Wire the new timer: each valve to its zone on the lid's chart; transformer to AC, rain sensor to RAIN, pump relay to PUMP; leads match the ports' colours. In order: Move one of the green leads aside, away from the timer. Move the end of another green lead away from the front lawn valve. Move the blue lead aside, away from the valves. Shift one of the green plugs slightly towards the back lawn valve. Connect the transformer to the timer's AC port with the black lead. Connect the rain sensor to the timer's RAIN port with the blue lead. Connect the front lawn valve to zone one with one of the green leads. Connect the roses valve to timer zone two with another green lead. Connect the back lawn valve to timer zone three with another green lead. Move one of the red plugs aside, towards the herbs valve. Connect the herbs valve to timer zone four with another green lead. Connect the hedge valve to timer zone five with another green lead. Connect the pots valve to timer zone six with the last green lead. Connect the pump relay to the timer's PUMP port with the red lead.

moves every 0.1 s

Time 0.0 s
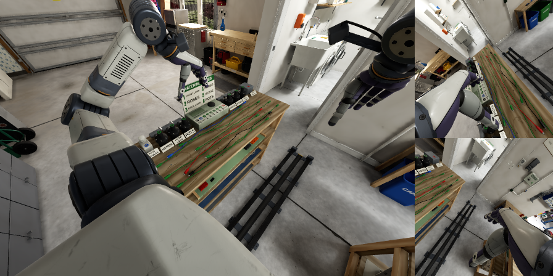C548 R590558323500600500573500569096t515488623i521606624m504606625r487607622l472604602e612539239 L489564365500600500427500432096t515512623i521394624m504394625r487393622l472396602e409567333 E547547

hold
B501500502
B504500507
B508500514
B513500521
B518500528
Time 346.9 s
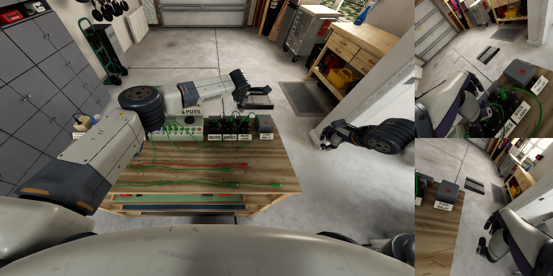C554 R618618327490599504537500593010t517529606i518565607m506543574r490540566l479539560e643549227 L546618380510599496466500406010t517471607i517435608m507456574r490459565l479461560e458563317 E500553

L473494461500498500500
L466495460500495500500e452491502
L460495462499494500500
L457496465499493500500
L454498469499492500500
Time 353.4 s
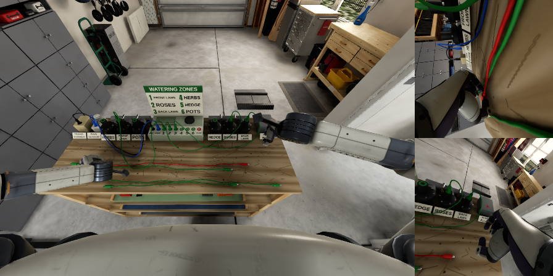C554 R563619335490599504537500593010t517529606i518565607m506543574r490540566l479539560e633569271 L358661317425562477529500404007t517469607i518437608m507456574r490460566l479461560e366569260 E500553

L501505500i501505500
L501504499i500505500
Li501506500
L500504499499500500500t501498500
Lt500497500i501507499
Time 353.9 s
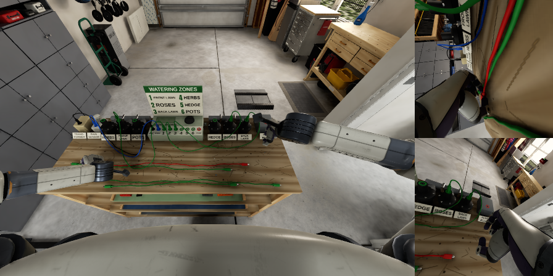C554 R563620335490599504537500593010t517529606i518565607m506543574r490540566l479539560e632569271 L358661317424562478529501404003t517466607i518439609m507456574r490460566l479461560e366569261 E500553

Lt502490494i503512493m500500499r500500499l500500499
L500505497t503479486i505522484m500500497r500500497l501500497
Lt505472478i507528475
Li506528476m500500497r500500497l501499497
Lm500500497r500500497l501500497
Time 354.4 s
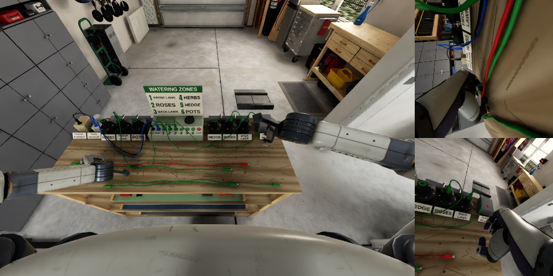C553 R563620335490599504537500593010t517529606i518565607m506543574r490540566l479539560e632569271 L358661317424561478529501404001t518464606i518439609m507456571r490460562l479461556e366569261 E500553

Li507529476m500500497l500500498
L500503499m500500497r500500497l500500498
L501497500
L502489502499501500500t504473478i507531475m500500497r500499497l500499498
L504480510500506500500t504474480i507530477m500500497l500499498
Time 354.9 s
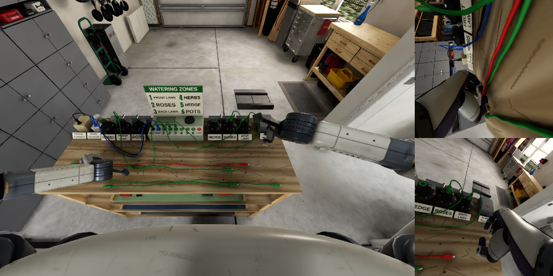C554 R563619335490599504537500593010t517529606i518565607m506543574r490540566l479539560e633568271 L359658317424561478528500404000t518463606i518439609m507456566r490460558l478460553e366568259 E500553

L506477518500512500500t503478484i506527481m500500497r500499497l500499498
L505484526500515500500t502482487i505524485m500500497l500499498
L503496531500516500500t501485490i504520488m500500497r500499498l500499498e501496505
L500510527500514500500t501486491i504517490m500499498
L498518520500511500500r499498500l500499499
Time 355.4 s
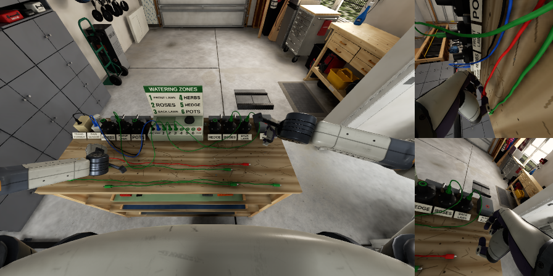C554 R563619335490599504537500593010t517529606i518565607m506543574r490540566l479539560e633568271 L360656331421561497503500400002t519465607i518441609m507455562r490459555l478458550e365565259 E500553

L498519510t501482489i504519488l500499500
L498514503t501485491i503516490r500499500
L500508500t500495497i501506497r500501500l500501500
L500503500t500501500i499499500r501501500
Lt501504501i499497500
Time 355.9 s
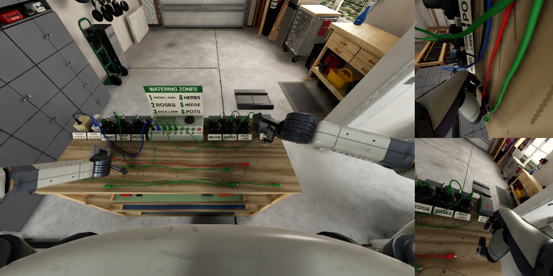C554 R563619335490599504537500593010t517529606i518565607m506543574r490540566l479539560e632569271 L360661333421561500500500400003t518466607i518440609m507455562r490458556l478459550e366568262 E500553

Lt501505500i499494500
Lt500509500i499492499m500501505r500501504l501502502
Lt499509500i499494499m500500507l501502505
Lt499506500i500498499m500499507r499501507
Lt499500500m499500506l501500506
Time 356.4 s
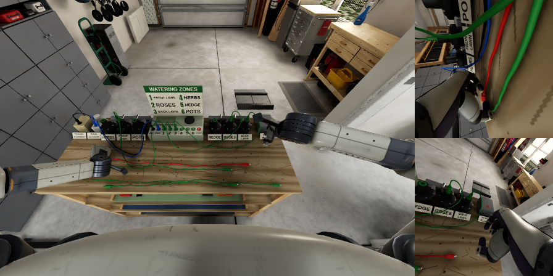C554 R563620335490599504537500593010t517529606i518565607m506543574r490540566l479539560e633569271 L360661333421561500500500400017t518476606i517432608m507455569r490460562l478461555e366568262 E500553

Lt500497500m499501505r500501503
Lm500501504r500500502l500500503
Lr500500502l500500502
hold
L500498500r500500502
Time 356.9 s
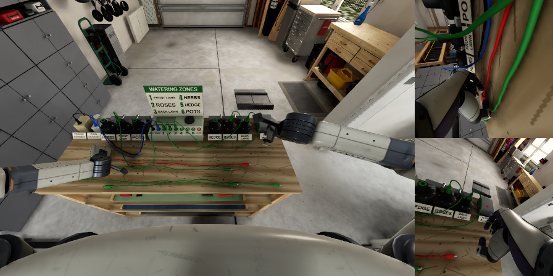C554 R563620335490599504537500593010t517529606i518565607m506543574r490540566l479539560e633569271 L360661333421561500500500400013t518473607i518433608m506456574r490460565l479461559e366568262 E500553

L500490500
L500480501
L499469501
L500461501
L500454503
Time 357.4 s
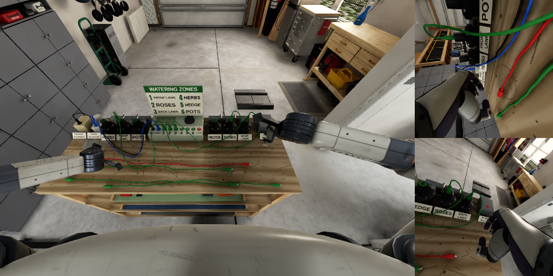C554 R563620335490599504537500593010t517529606i518565607m506543574r490540566l479539560e633569271 L360647334421562500500500400013t518473607i518433608m506456574r490460566l479461559e364563256 E500553

L500451504
L500453506
L500458506
L500467506
L499475505
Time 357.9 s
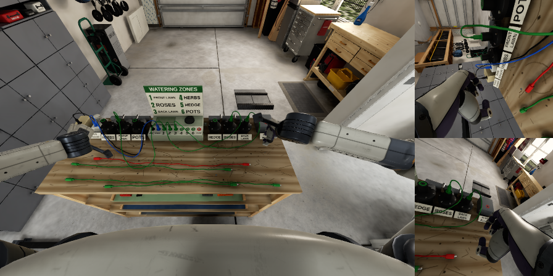C554 R563620335490599504537500593010t517529606i518565607m506543574r490540566l479539560e633568271 L360625336421562500500500400013t518473607i518433608m506456574r490460566l479461559e361557248 E500553

L500487503
L500495501
L500500500
hold
B500501500
B500507500
B500518500
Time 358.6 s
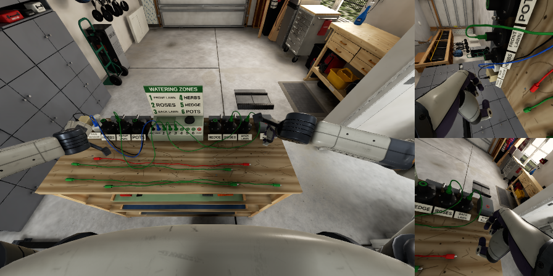C554 R562620335490599504537500593010t517529606i518565607m506543574r490540566l479539560e632569271 L360623337421561500501500400013t518473607i518433608m506456574r490460566l479461559e360557247 E500553

B500531500
B500543500
B500553501
B500561501
B500565500
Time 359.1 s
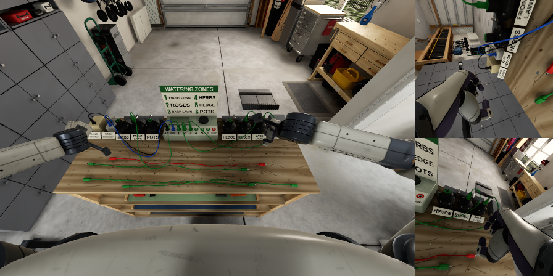C554 R563620335490599504537500593010t517529606i518565607m506543574r490540566l479539560e632568271 L360623337421561500501500400013t518473607i518433608m506456574r490460566l479461559e361557247 E500553

B500567500
B500566500
B500563501
B500555501
B500547500
